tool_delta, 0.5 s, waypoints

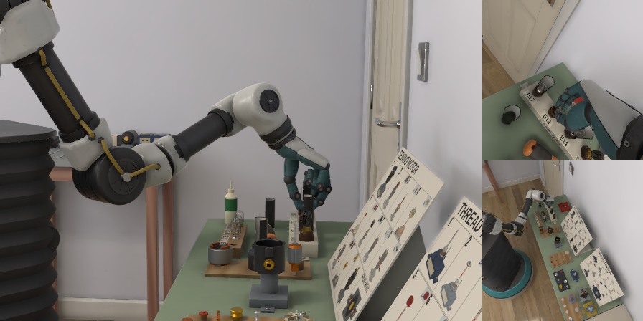R 127 291 1351, -1 100 1, 96 0 29, 8, tips 15 36 124, 24 60 125, 6 58 125, -10 42 57, -22 42 51. Base. Camera 357, 0 15 99, 100 -1 0

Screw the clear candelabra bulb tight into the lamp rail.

R500500500500499523492t502514495i498491497m500493497r500500500l500500500 B500500500
